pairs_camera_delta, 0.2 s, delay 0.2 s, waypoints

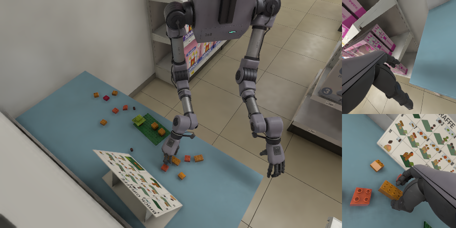R 9 242 1196, 1 64 77, -57 64 -52, 50, tips 15 19 124, 23 76 125, 5 92 127, -11 40 66, -27 38 59. L 478 253 1072, 4 61 79, -14 -78 61, 96, tips 15 12 123, 26 -105 124, 5 -106 125, -16 -106 122, -40 -102 103. Base. Camera 1121, -4 -61 -79

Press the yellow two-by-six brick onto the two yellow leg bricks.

R: position x=+0 y=-9 z=-8 rotation rx=+0.1 ry=+0.5 rz=+0.2 grip=-10 thumb thumb_x=+1 thumb_y=-1 thumb_z=+0 index index_x=+0 index_y=-1 index_z=+0 middle middle_x=+0 middle_y=-17 middle_z=-2 ring ring_x=+0 ring_y=+0 ring_z=-1 little little_x=+0 little_y=+0 little_z=-1 | L: position x=+0 y=+0 z=+0 | base forward=+0 left=+0 turn_left=+0.0
